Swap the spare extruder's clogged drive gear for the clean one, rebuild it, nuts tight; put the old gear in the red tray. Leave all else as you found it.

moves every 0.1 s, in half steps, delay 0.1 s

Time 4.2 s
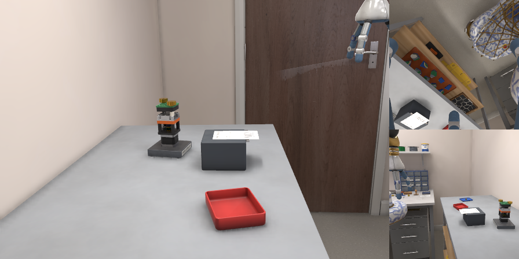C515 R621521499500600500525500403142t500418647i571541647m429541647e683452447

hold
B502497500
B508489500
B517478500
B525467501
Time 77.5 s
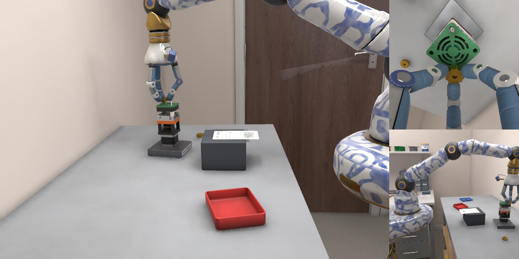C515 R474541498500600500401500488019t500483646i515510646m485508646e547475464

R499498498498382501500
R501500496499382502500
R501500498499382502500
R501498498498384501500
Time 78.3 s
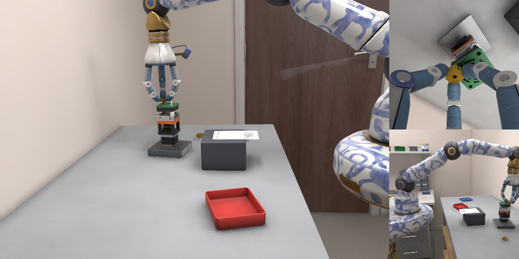C515 R473541498500600500529500404019t500483646i515510646m485508646e550475471

R502498499499392502500
R502496499498406501500t499512494i489490493m515496493
R504496499500428500500
R504496499500450500500e510502520
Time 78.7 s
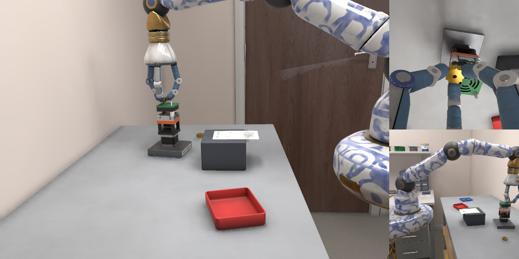C515 R473541498500600500586500449019t500483646i516510646m486509646e550476473

R502494501500474500500
Ri487492494m512495494
Ri486492493m511494494
Rt500510495i488494494m509494495
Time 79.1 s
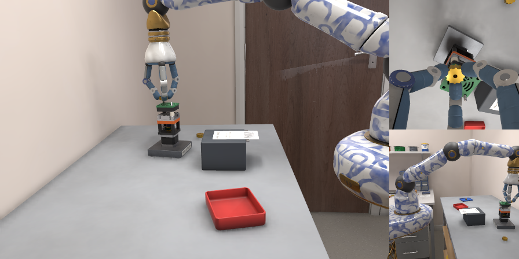C515 R474540498500600500594500465019t500483646i517509647m487510646e551476475

R502498499t500509496m508495496
R502490499t500510496i488492494m510495495
R502480499t500508497i490493495m508496496
R500474500i490494495
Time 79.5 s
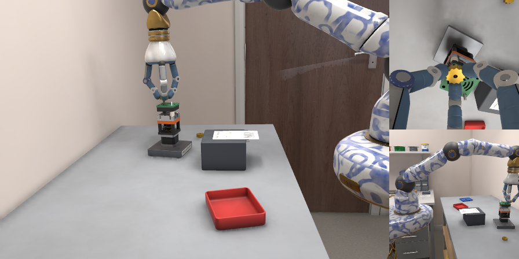C515 R474539498500600500593500464019t500483646i517510646m486509646e551476475

R502474501500504500500
R508476512500514500500
R519480528500526500500
R534488546500538500500
